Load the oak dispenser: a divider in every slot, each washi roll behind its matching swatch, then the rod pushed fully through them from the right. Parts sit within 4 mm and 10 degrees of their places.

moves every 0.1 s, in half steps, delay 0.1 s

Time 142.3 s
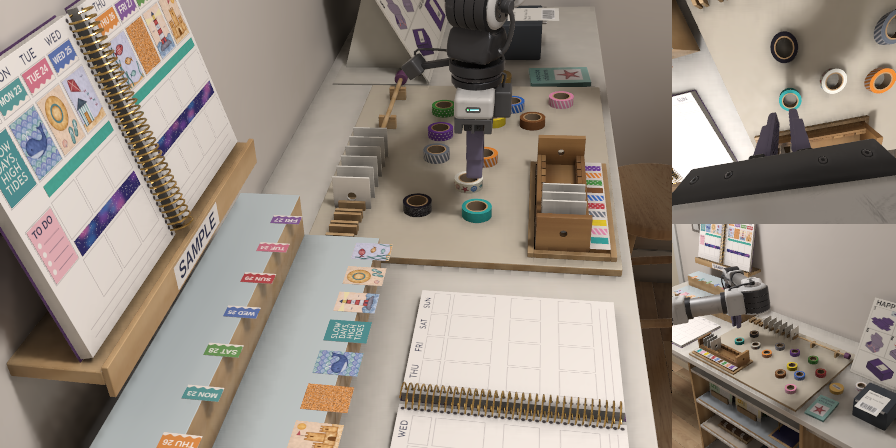C532 R528638502499600500522500598016e594567563

R371504542
R373510541
R382516538503500501500
R415516528
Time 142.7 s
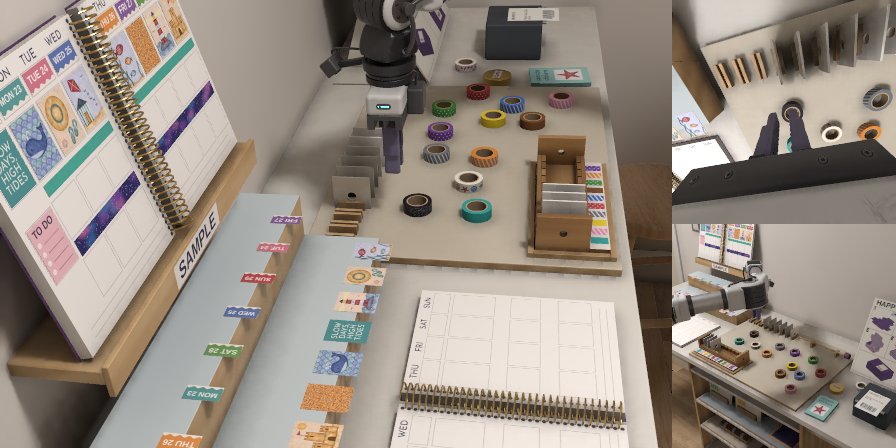C532 R501639510499600500523500597016e581570553

R450512517
R480508508501500502500
hold
hold
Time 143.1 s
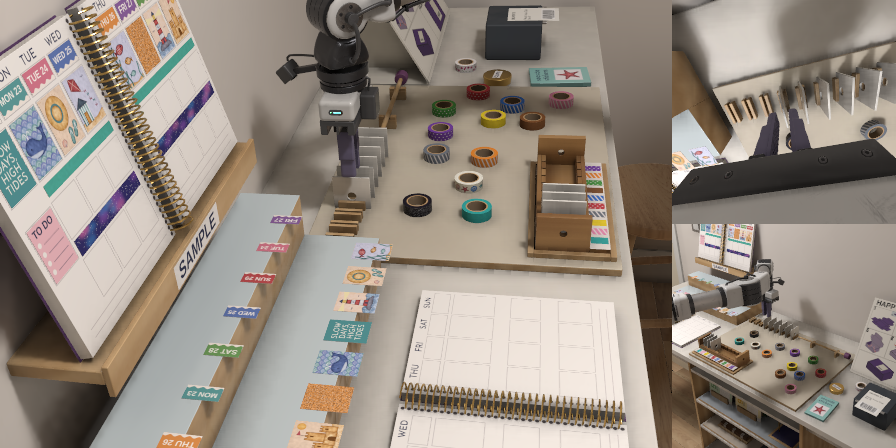C532 R489641514499600501523500597016e574573545

R500500500
hold
hold
R500508500
R500518500
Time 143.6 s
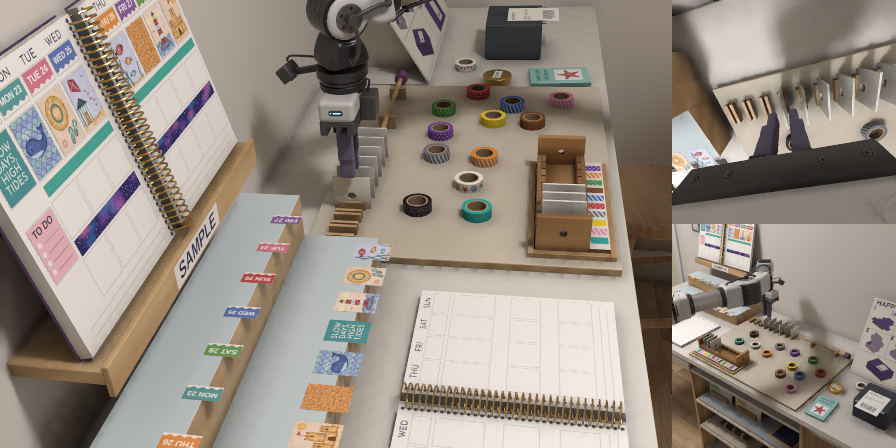C532 R489641514499600501523500597016e574573545

R500526500
R500528500
R501520497
R501512497
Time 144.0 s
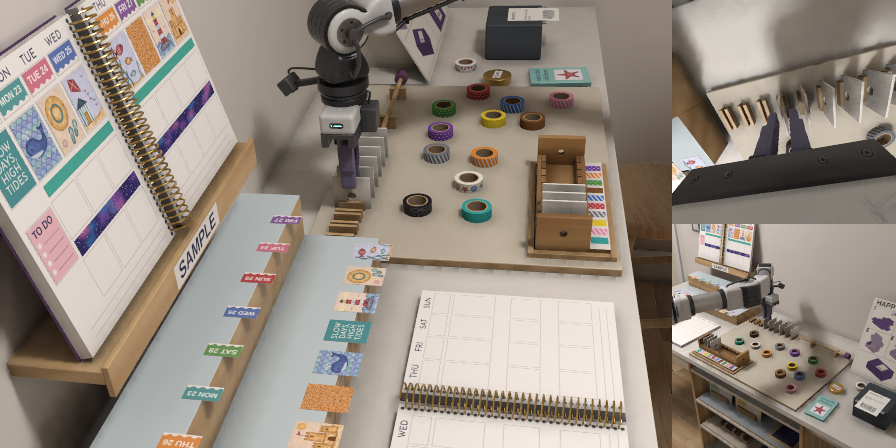C532 R489646514499600501523499597016e574575544

R500504500
hold
hold
R500500500500500500485
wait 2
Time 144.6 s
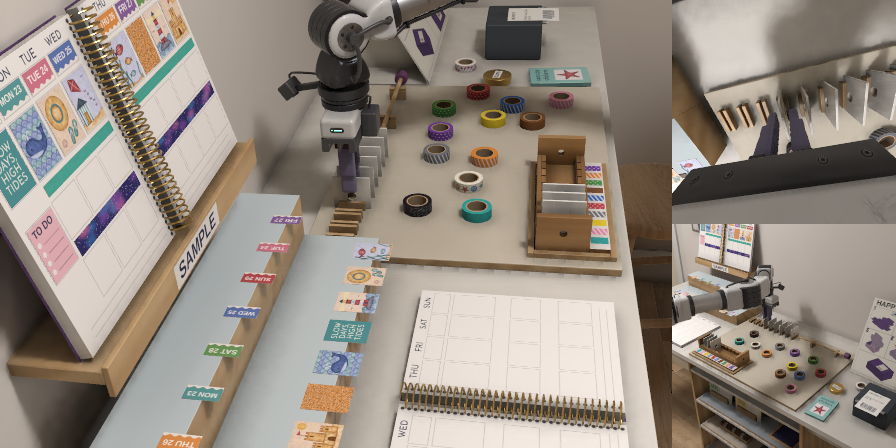C532 R489647514499600501523499597016e574576544

hold
hold
hold
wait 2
R502484499
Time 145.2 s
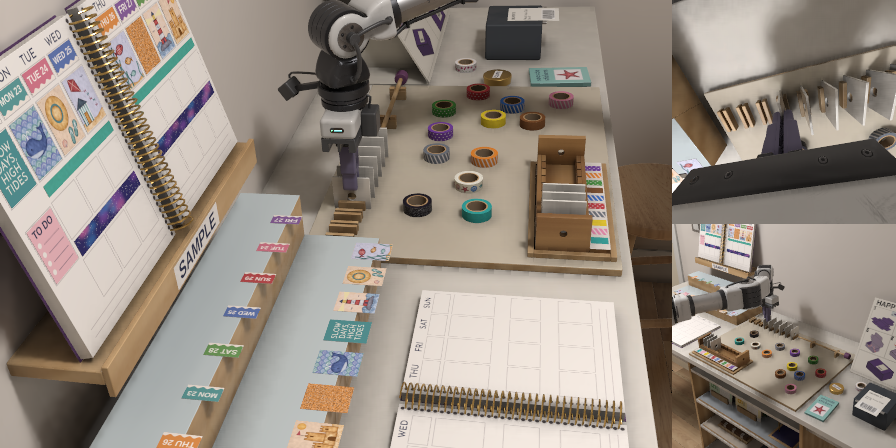C532 R489647514499600501523499597003e574576544

R508466498
R534458492
R565464487503500501500
R593474479505502502500e554476557
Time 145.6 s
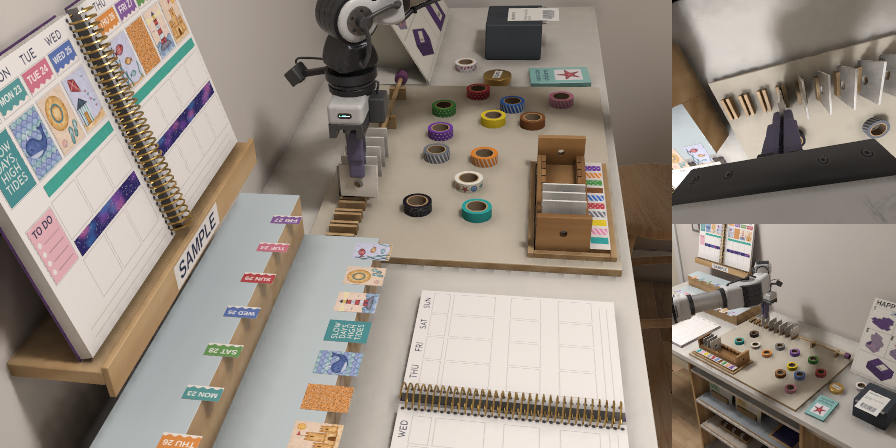C532 R493641513499600501523499597003e576573547

R611482474507502501500
R617488473506502499500
R619490473506502499500
R619488473506502499500
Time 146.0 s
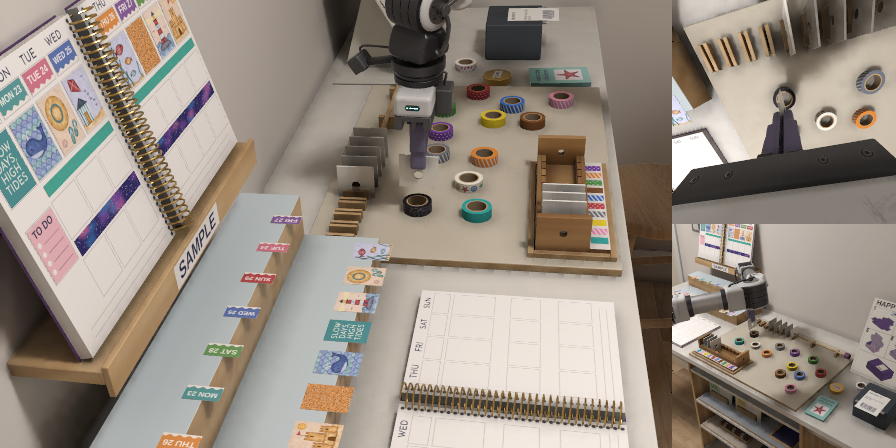C532 R516638508498600506524494597003e587567558

R619488473506502499500
R617490473504502500500
R617494473504502500500
R617500473
